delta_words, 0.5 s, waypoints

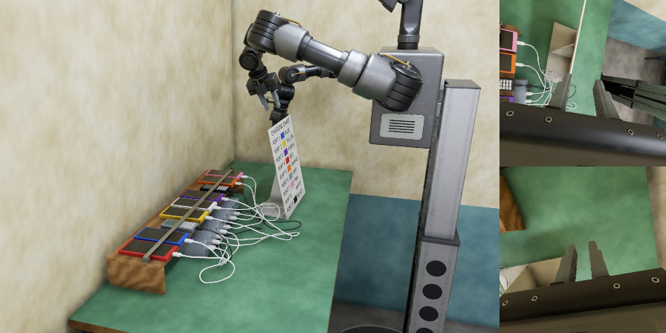R 109 500 1924, -24 97 9, 35 0 94, 20. L 84 294 1548, 38 87 31, 90 -27 -34, 35. Base. Camera 732, 0 33 94, 100 0 0

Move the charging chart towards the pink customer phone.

done
